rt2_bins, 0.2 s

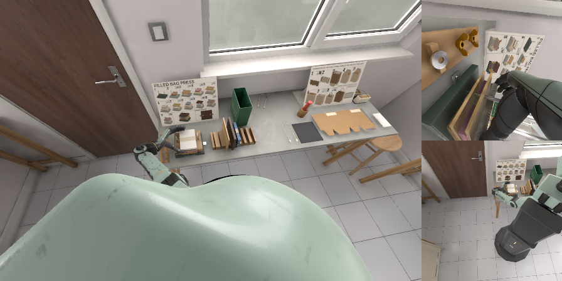R 397 469 810, 60 -65 -46, 75 66 6, 115, tips 20 -22 142, 28 135 143, 5 127 147, -16 128 145. Base. Head 34 60. Camera 85 38 1661, 42 28 -86, 56 -83 0

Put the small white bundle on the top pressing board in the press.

0 128 128 125 128 128 128 0 128 128 128 128 128 128 128 128 128 128 128 128 128 128 128 128 128
